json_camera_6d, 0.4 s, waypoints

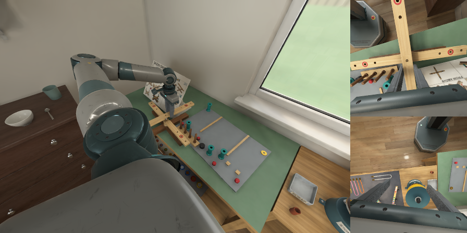R 629 274 148, 0 70 71, -47 -63 62, 128. L -34 -20 833, 0 70 71, -57 -58 57, 33. Base. Head 62 45. Camera 690, 0 -70 -71
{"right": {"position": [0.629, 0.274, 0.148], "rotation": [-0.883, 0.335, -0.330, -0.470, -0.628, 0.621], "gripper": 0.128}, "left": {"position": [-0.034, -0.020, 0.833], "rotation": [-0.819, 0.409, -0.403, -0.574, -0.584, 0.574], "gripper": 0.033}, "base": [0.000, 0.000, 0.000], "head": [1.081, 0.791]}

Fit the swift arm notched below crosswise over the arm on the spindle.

{"right": {"position": [0.629, 0.274, 0.148], "rotation": [-0.883, 0.336, -0.329, -0.470, -0.628, 0.620], "gripper": 0.128}, "left": {"position": [-0.034, -0.015, 0.834], "rotation": [-0.820, 0.407, -0.403, -0.573, -0.585, 0.574], "gripper": 0.022}, "base": [0.000, 0.000, 0.000], "head": [1.081, 0.791]}
